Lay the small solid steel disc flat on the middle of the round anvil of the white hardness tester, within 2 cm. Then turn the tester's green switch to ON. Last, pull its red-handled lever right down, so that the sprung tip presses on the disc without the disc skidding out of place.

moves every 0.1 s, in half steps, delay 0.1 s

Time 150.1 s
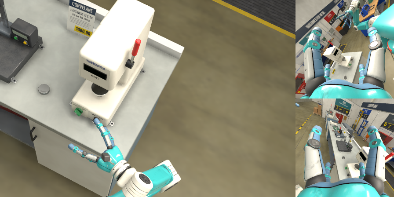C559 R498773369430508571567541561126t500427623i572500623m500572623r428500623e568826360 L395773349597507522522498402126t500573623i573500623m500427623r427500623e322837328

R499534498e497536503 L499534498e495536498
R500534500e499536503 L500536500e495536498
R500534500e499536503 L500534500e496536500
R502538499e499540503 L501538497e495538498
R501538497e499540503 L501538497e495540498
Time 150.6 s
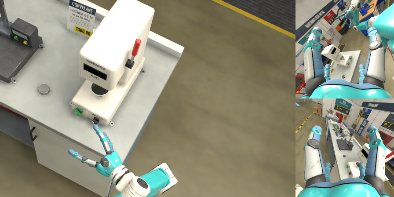C559 R498783369430508571567541561126t500427623i572500623m500572623r428500623e568836361 L395783349597507522522498402126t500573623i573500623m500427623r427500623e321847328

R499536498e497538503 L500536500e496538500
R499534498e498536505 L500534500e496536500
R502538499e498540505 L499538498e495540498
R502538499e499540503 L501538497e496538500
R499538498e499540503 L502538499e496540500
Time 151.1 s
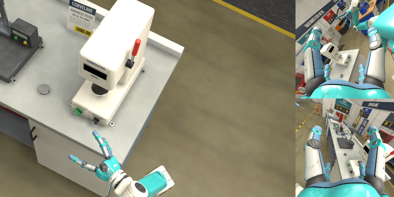C559 R498794369430508571567541561126t500427623i572500623m500572623r428500623e567847362 L395794349597507522522498402126t500573623i573500623m500427623r427500623e319857327

R499534498e500536504 L500534500e496536500
R499536498e498538505 L499534498e494536500
R502538499e498540505 L499538498e494540500
R502540499e498542505 L501540497e494542500
R499540498e498540505 L501540497e494540500
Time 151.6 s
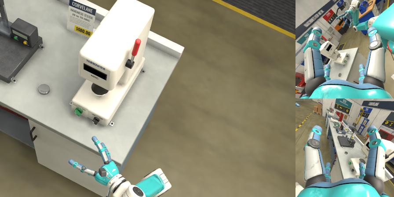C559 R498805369430508571567541561126t500427623i572500623m500572623r428500623e567857363 L395805349597507522522499402126t500573623i573500623m500427623r427500623e318868327

R499540498e498540505 L501540497e494540500
R501538497e498540505 L501540497e494540500
R501534497e498534505 L502532499e494534502
R501526497e500526504 L501524497e493526505
R501514497 L501514497e495516504
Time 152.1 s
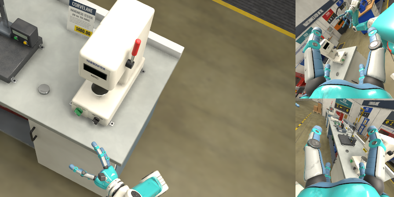C559 R498816369430508571567541561126t500427623i572500623m500572623r428500623e566868365 L395816349597507522522498402126t500573623i573500623m500427623r427500623e316878327

R501506497 L501506497e495506498
hold
hold
hold
R500498500
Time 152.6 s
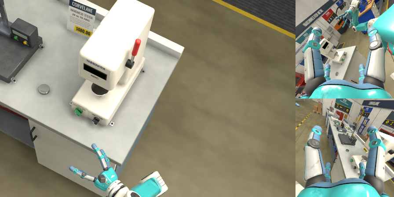C559 R498818369430508571567541561126t500427623i572500623m500572623r428500623e566870365 L395818348597507522522499402126t500573623i573500623m500427623r427500623e315880327

L499498498
Re493500511
Re482496526
Re475494535
Re474492533
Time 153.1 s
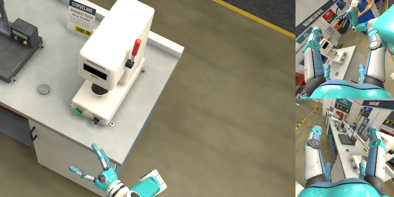C559 R498818369430507571567541561126t500427623i572500623m500572623r428500623e564869367 L395818349597507522522498402126t500573623i573500623m500427623r427500623e315880328

Re473490531
R497498499498500501500t500506500i494500500m500494500r506500500e475488529
R493492505493504505500t500512500i488500500m500488500r512500500
R489484511487508511500
R484476515480510516500t500510499i490500499m500490499r510500499
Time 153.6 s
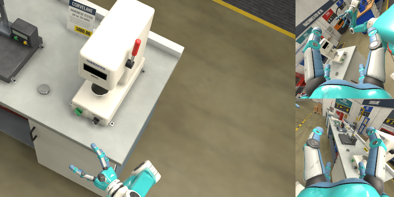C559 R497818370431508572567544560121t500433624i567500624m500567624r433500624e559866374 L395818349597507522522498402126t500573623i573500623m500427623r427500623e315880327

R479474523477512519500t500503501i495500501m500495501r505500501
R475474531474514523500t500494500i500500499m500500499r500500499
R473478536475516524500t500498500i499500500m500499500r501500500
R472482540476516526500t500501499
R470488545476516526500t500506500i498500500m500498500r502500500
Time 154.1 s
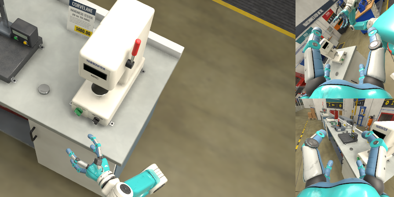C559 R492812377438512578563567540108t500437624i559500623m500559623r441500623e564857367 L395818349597507522522498402126t500573623i573500623m500427623r427500623e315880327

R470492552478516526500t500508501i489500501m500489501r511500501
R468498557478516526500t500501500i499500500m500499500r501500500
R464506563478516527500t500505500i492500500m500492500r508500500
R465510560481516524500t500499499i504500499m500504499r496500499
R475510546487512518500e504458464
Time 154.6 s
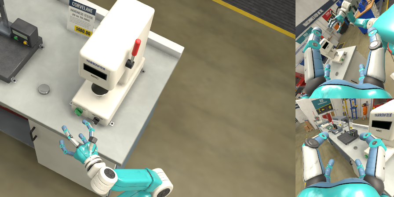C559 R483812393447516583548587513096t500444624i553500624m500553624r447500624e567847359 L395818349597507522522498402126t500573623i573500623m500427623r427500623e315880327

R482508530492508514500e504464464
R486508526493506511500i503500500m500503500r497500500e501472474
R486508526493506511500e490490512
R484508525493506511500e480510550
R475520541489510515500
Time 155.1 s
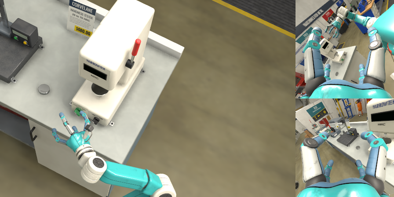C559 R478815403453518586537593501100t500443623i557500623m500556623r444500623e567839353 L395818348597507522522499402126t500573623i573500623m500427623r427500623e315880328

R464536563484516521500
R452548578482518526500
R449556581483518528500
R452560576485520527500
R455566573485520527500
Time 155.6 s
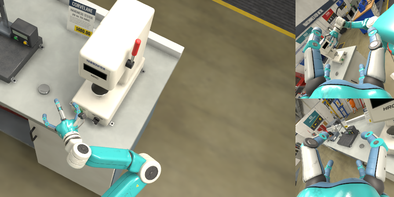C559 R467826420460521589517597484100t500443623i557500623m500557623r443500623e553847376 L395818349597507522522498402126t500573623i573500623m500427623r427500623e315880327

R456570570485520527500
R458574569486520526500
R459576567489518528500
R463578565489518528500
R465580565489520528500
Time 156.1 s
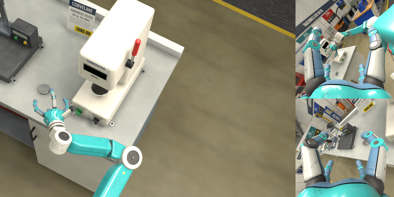C559 R455846439471525592488595471100t500443623i557500623m500557623r443500623e537862390 L395818349597507522522498402126t500573623i573500623m500427623r427500623e315880327

R466582564489520528500e451558518
R470584563491520527500e456556512
R472584562491520527500e459544509
R472584562493518526500e469498509
R476582560493518526500e475456512
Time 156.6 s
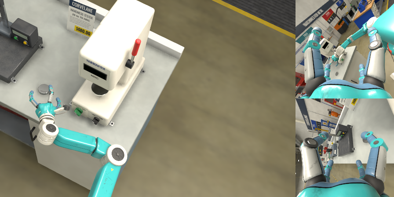C559 R446869457481528594458584466100t500443623i557500623m500557623r443500623e524877395 L395818349597507522522498402126t500573623i573500623m500427623r427500623e315880327

R484580559493520526500e473442512
R488576558495518526500e460456513
R490562548495516521500e457476510
R493548537497512516500e464490507
R495528521497506510500e476498505
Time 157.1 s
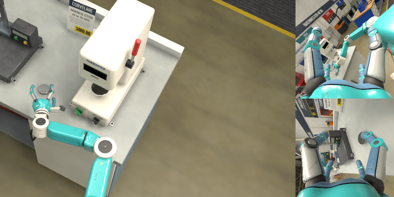C559 R441891473490530595435571471100t500443623i557500623m500557623r443500623e515867398 L395818349597507522522498402126t500573623i573500623m500427623r427500623e315880327

Re492502501
R499496498501500502500
R500496496
hold
R499502509
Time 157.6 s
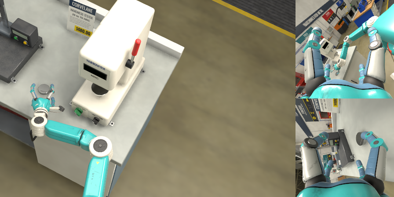C559 R440895476491530595431567472100t500443623i557500623m500557623r443500623e512867398 L395818348597507522522498402126t500573623i573500623m500427623r427500623e315880327

R497510525e482502503
R494520541e471504502
R490528553e460512502
R493530554e455518504
R494526545498500501500
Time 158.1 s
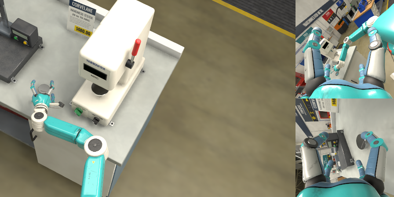C559 R439899484491531595432567472100t500443623i557500623m500557623r443500623e505868399 L395818349597507522522499402126t500573623i573500623m500427623r427500623e315880327

R494520536
R497518527
R498520518
R499520515t500502500i499500500m500499500r501500500e476508498
R500514511t500505500i496500500m500496500r504500500
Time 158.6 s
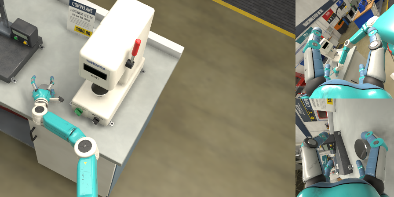C559 R437907494491531595432567471100t500443623i557500623m500557623r443500623e497873399 L395818349597507522522498402126t500573623i573500623m500427623r427500623e315880328

R500506504t500510501i487500501m500487501r513500501
R502506499t500504500i495500500m500495500r505500500
R501504497t500502500i496500500m500496500r504500500
R501502497t500506499i496500499m500496499r504500499
Rt500507500i495500500m500495500r505500500
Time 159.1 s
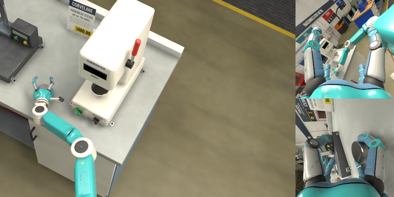C559 R437910496491531595432567471086t500450623i548500624m500549623r451500623e494874398 L395818349597507522522498402126t500573623i573500623m500427623r427500623e315880327

R499504498t500508500i488500500m500501500r512500500
Rt500510500i501500500m500501500r512500500e494496500
R499504498t500511500r512500500
Rt500512500r512500500
Rt500502499i492500499m500492499r506500498
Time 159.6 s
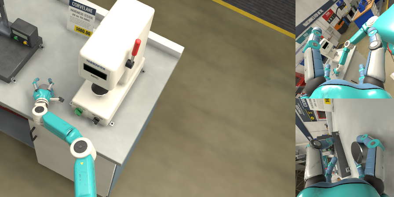C559 R437910496491531595431567471072t500463623i546500624m500548623r463500623e494873398 L395818348597507522522498402126t500573623i573500623m500427623r427500623e315880327

Rt500509496i476500495m500477496r517500494
Rt500518491i461500487m500461488r529500485
Rt500524489i455500481m500454483r533500481
R502500499t500516493i458500483m500457484r521500488
R502486499502502499500t500483508i495500501m500495501r475500511
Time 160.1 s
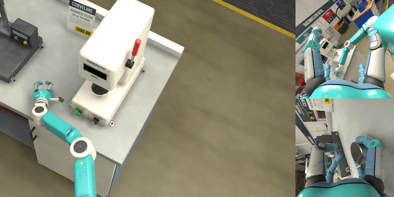C559 R437910496491532594431567471049t500483616i542500623m500545623r491500612e493873398 L395818349597507522522498402126t500573623i573500623m500427623r427500623e315880327

R504464499502504499500t500479509i490500500m500486500
R507432495502508499500t500480508i488500500m500483500
R512410491502514499500i485500499m500480499
R526406484502520499500i491500499m500489499
R544408479502524499500i499500500m500499500
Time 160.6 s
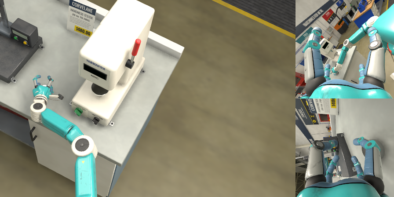C559 R439898495497531595430567476052t500468623i533500623m500533623r469500623e495867399 L395818348597507522522499402126t500573623i573500623m500427623r427500623e315880327

R560412473502524499500i503500500m500504500e539448500
R573422466502524499500e552448495
R584440462502522499500e563456491
R592450461502520499500m500502500
R596462460502520499500
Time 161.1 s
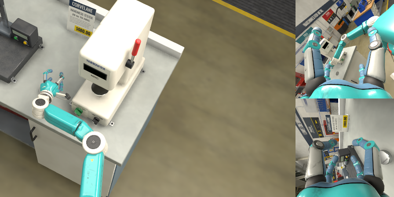C559 R456877488518528594427568493053t500467623i533500623m500533623r467500623e507854398 L395818349597507522522498402126t500573623i573500623m500427623r427500623e315880327

R598470459502518499500
R598476459502516499500
R600482458502516499500
R595486458502514499500
R590490462500512500500
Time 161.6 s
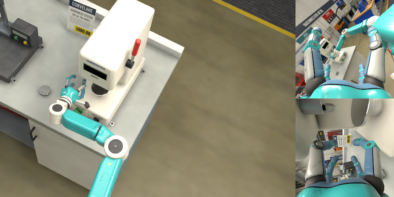C559 R483870477533527591427568506054t500467623i534500623m500534623r467500623e528849392 L395818349597507522522498402126t500573623i573500623m500427623r427500623e315880327

R575492467500510500500e553488469
R557494474500508500500e538488475
R529496487
R511496496500502500500
hold
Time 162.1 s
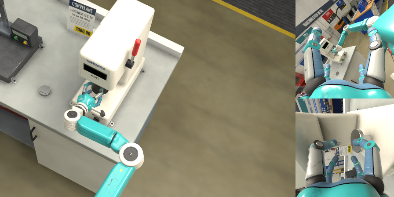C559 R501869470540526588428568512054t500467623i534500623m500534623r467500623e541846385 L395818349597507522522498402126t500573623i573500623m500427623r427500623e315880328

hold
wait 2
R499496498
R499494496
hold
R501496497
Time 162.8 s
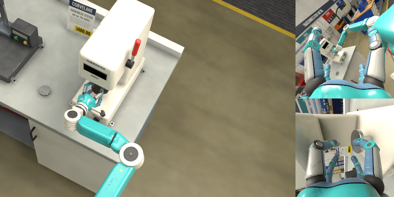C559 R501869470540527588428568512054t500467623i534500623m500534623r467500623e541846385 L395818349597507522522498402126t500573623i573500623m500427623r427500623e315880327

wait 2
R482500487500498500500t500493500i507500500m500507500r493500500
R463506475500494500500t500484500i515500500m500515500r485500500
R442512466500490500500t500477500i522500500m500522500r477500500
R425518460500488500500
R414522458500486500500t500490500e465508522
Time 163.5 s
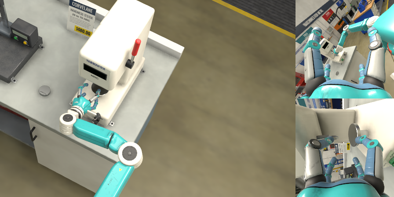C559 R494871465537527589428568509079t500453623i545500623m500545623r455500624e539847387 L395818349597507522522498402126t500573623i573500623m500427623r427500623e315880327

R409526462497484499500e455504523
R407528469497482499500
R405530476498480501500
R407536490498478501500
R408540507498476501500
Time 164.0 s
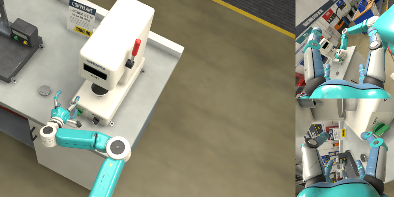C559 R468879456522528593427568497099t500443623i556500623m500556623r443500623e527850393 L395818349597507522522498402126t500573623i573500623m500427623r427500623e315880328

R414544526498474501500e453526518
R424544542499474503500e454522515
R438540551499476503500
R451536557498480501500
R468528552498484501500
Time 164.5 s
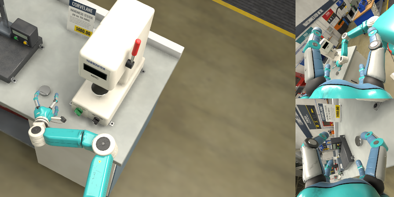C559 R446891464500530595429568479099t500443623i556500623m500556623r443500623e514857398 L395818349597507522522498402126t500573623i573500623m500427623r427500623e315880328

R481518541498488501500
R493506522
hold
hold
hold
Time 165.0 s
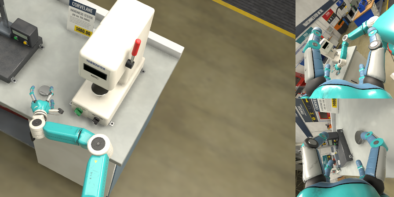C559 R440896473492531595431567472099t500443623i556500623m500556623r443500623e511861398 L395818349597507522522498402126t500573623i573500623m500427623r427500623e315880328

R499504515
R498514535501498502500
R496522551
R497524559e467518502
R497524555502500499500
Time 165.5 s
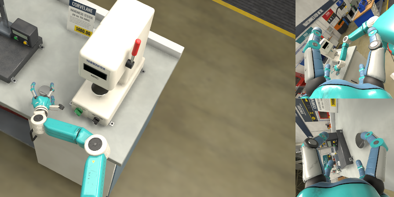C559 R439900482491531595431567472099t500443623i556500623m500556623r443500623e508864399 L395818349597507522522498402126t500573623i573500623m500427623r427500623e315880328

R498522546
R499522532
R498518524
R498516518
R501516515
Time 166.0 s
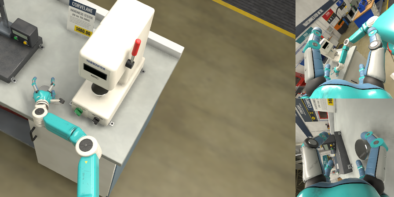C559 R438906492491530595432567472099t500443623i556500623m500556623r443500623e499869399 L395818349597507522522498402126t500573623i573500623m500427623r427500623e315880327

R501508508
R501500502
hold
hold
R500500494t500503500i497500500m500497500r504500500e502492499
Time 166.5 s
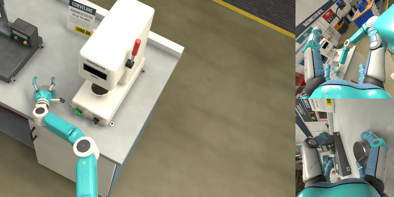C559 R438908494491530595432567472099t500443623i556500623m500556623r443500623e497872399 L395818349597507522522498402126t500573623i573500623m500427623r427500623e315880327

R499502492t500507500i492500501m500492501r508500501e502490499
R498504494t500517499i477500499m500476499r523500499
Rt500521498i471500497m500471497r529500497
R501502497t500528494i462500489m500461489r538500490
R501500497i464500489m500464489r529500491
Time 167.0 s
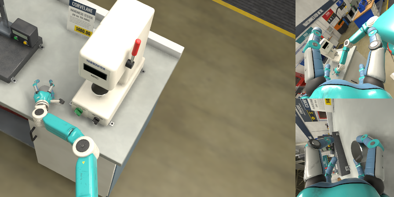C559 R438910493491530595432567472069t500462622i544500624m500544623r466500622e496871399 L395818349597507522522498402126t500573623i573500623m500427623r427500623e315880327

Rt500513496i463500488m500464488r518500493
R499500498t500506499i461500486m500461486r508500498
Rt500503500i460500485m500460485
Rr501500501
hold
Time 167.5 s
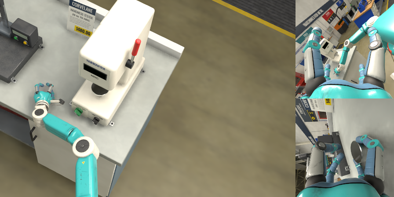C559 R438910493491530595432567472050t500480618i543500623m500543623r489500615e496871399 L395818349597507522522498402126t500573623i573500623m500427623r427500623e315880327

hold
hold
hold
hold
Rt500499500m500461486
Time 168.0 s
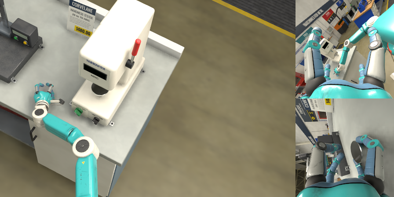C559 R438910493491530595432568472050t500480618i543500623m500543623r489500616e496871399 L395818349597507522522498402126t500573623i573500623m500427623r427500623e315880327

Ri461500486
hold
Ri460500485m500460485
Rt500501500
hold
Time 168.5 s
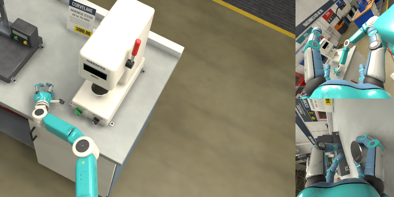C559 R438910493491530595432568472051t500479618i543500623m500543623r489500616e496871399 L395818349597507522522498402126t500573623i573500623m500427623r427500623e315880327

hold
hold
hold
Rt500499500m500461486
Ri461500486
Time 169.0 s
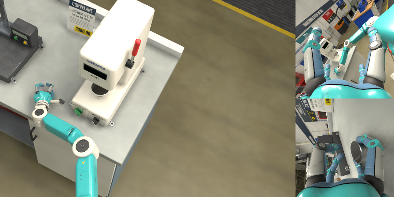C559 R438910493491530595432568472050t500480618i543500623m500543623r489500616e496871399 L395818349597507522522498402126t500573623i573500623m500427623r427500623e315880327

Rr499500500
Rr500500499
Rt500501500i460500485m500460485
Rr501500500
Rr500500501
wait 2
Rt500499500m500461486
Ri461500486
Rr499500500
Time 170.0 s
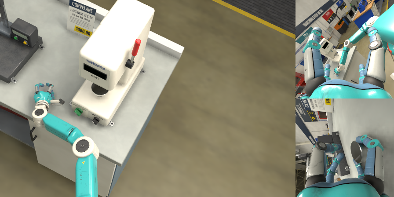C559 R438910493491530595432568472050t500480618i543500623m500543623r489500616e496871399 L395818349597507522522498402126t500573623i573500623m500427623r427500623e315880327

Rr500500499
Rt500501500i460500485m500460485r501500499
Rm500461486r501500500
R501494497t500497502i468500491m500468491r494500503
R501488497t500490504i481500497m500481497r484500506
R500482500t500487505i490500500m500489500r478500507
R500474500i489500500m500489500
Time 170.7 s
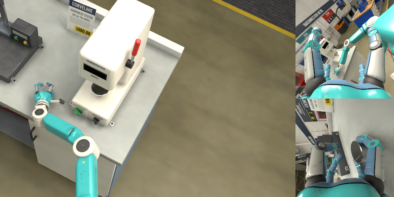C559 R438910493491531595432567472056t500474621i544500623m500544623r481500619e497871399 L395818349597507522522498402126t500573623i573500623m500427623r427500623e315880327

R501472497i486500499m500486499e503480501
R501476497i483500498m500484498r495500501
Rt500499500i481500498m500482498
R499492498i480500497m500480497
Ri478500496m500478496
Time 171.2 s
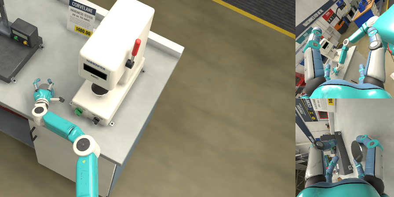C559 R438906493491530595432567472065t500467623i544500624m500545624r467500623e497868399 L395818349597507522522498402126t500573623i573500623m500427623r427500623e315880328

Ri476500496m500476496
Ri474500495m500474495
Ri473500494m500472494
Ri471500493m500471493
Ri469500492m500469492
Ri468500491m500467491
Ri466500490m500466490
Ri465500489m500464489
Ri463500488m500463488
Ri462500487m500461487
Ri461500486m500460486
